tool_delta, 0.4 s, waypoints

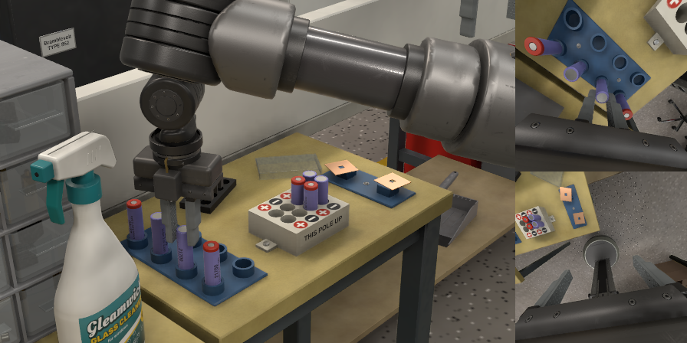R 341 372 1200, 0 100 0, 74 0 67, 110. L -116 605 985, 0 100 0, 95 0 -31, 21. Camera 681, -1 46 89, 100 2 0

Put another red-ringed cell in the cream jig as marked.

R500500500500500500500 L507505466500500502495
